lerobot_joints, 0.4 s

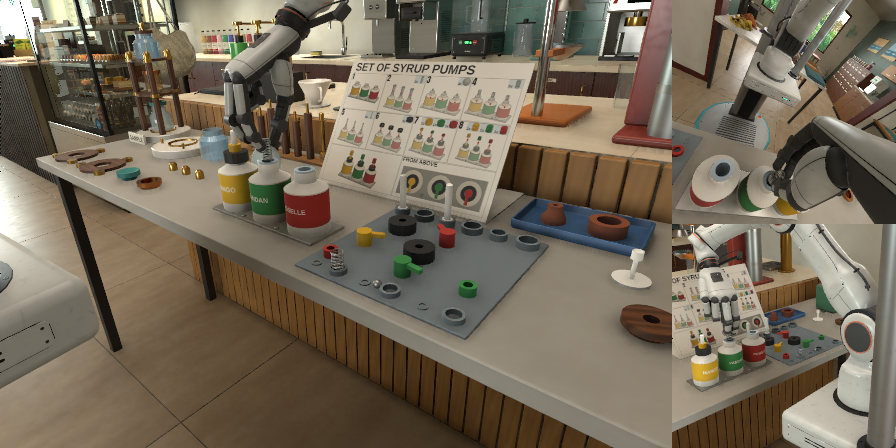R joints 3 40 72 -34 130 153, 582 2 155, 0 0 -100, -91 41 0, 9, tips 21 51 176, 34 83 178, 9 80 177, -15 61 80, -31 60 72. Torso joints 478. Base. Camera 19 -576 338, 73 55 -41, 59 -81 -4
{"j1.pos": 2.8, "j2.pos": 39.7, "j3.pos": 71.6, "j4.pos": -34.3, "j5.pos": 130.0, "j6.pos": 153.2, "grip.pos": 6, "thumb_x.pos": 21.2, "thumb_y.pos": 51.2, "thumb_z.pos": 176.5, "index_x.pos": 34.0, "index_y.pos": 83.2, "index_z.pos": 178.1, "middle_x.pos": 9.2, "middle_y.pos": 79.5, "middle_z.pos": 177.0, "ring_x.pos": -14.7, "ring_y.pos": 61.1, "ring_z.pos": 79.6, "little_x.pos": -31.3, "little_y.pos": 59.6, "little_z.pos": 72.4, "t1.pos": 477.7, "forward.pos": 0.0, "left.pos": 0.0, "turn_left.pos": 0.0}

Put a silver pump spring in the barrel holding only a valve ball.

{"j1.pos": 2.7, "j2.pos": 40.5, "j3.pos": 71.9, "j4.pos": -33.7, "j5.pos": 128.7, "j6.pos": 154.0, "grip.pos": 0, "thumb_x.pos": 22.9, "thumb_y.pos": 59.7, "thumb_z.pos": 174.2, "index_x.pos": 32.7, "index_y.pos": 77.1, "index_z.pos": 176.2, "middle_x.pos": 9.1, "middle_y.pos": 77.2, "middle_z.pos": 175.9, "ring_x.pos": -15.1, "ring_y.pos": 61.6, "ring_z.pos": 79.3, "little_x.pos": -30.4, "little_y.pos": 58.8, "little_z.pos": 72.4, "t1.pos": 477.7, "forward.pos": 0.0, "left.pos": 0.0, "turn_left.pos": 0.0}
